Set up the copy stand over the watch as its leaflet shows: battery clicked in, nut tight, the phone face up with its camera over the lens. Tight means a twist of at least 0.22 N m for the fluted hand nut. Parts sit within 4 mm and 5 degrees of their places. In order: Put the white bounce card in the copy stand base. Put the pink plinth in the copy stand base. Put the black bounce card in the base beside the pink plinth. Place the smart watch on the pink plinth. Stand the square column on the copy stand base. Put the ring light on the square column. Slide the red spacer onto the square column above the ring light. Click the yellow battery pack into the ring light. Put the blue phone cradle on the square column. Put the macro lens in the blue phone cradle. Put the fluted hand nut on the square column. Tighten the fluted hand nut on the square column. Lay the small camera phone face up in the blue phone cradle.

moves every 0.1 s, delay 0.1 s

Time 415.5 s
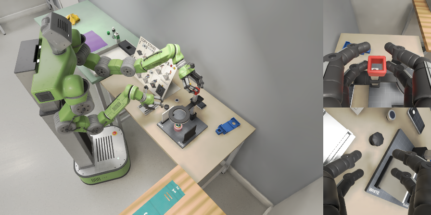C552 R492774472557579525582446482049t518468646i518533647m482533647r482467646e397766430 L549721459555556438425502434022t518519646i518481646m482479647r482521647e448724510

Lm500525490r500475490
hold
L499501500
L500505501501500500500m500526490r500474489
L501510502501500501500
L501513502501500501500
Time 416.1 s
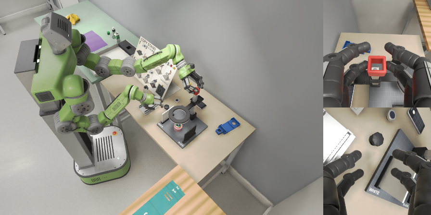C552 R492774472557579525582446482049t518468646i518533647m482533647r482467646e397766430 L549723459555557439425502434022t518519646i518481646m482479647r482521647e448725510

L500513502r500473489
L499512501m500527489
L499512501r500473488
L499516501
L499523501m500528489r500472488
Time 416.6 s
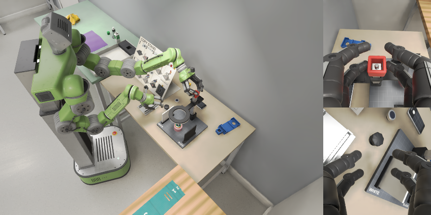C552 R492774472557579525582446482049t518468646i518533647m482533647r482467646e397766430 L550730459555558439425502434022t518519646i518481646m482479647r482521647e448728510

L499526501
L499524501m500528488
L499514501500500500500m500529488r500472488
Lr500471487
hold
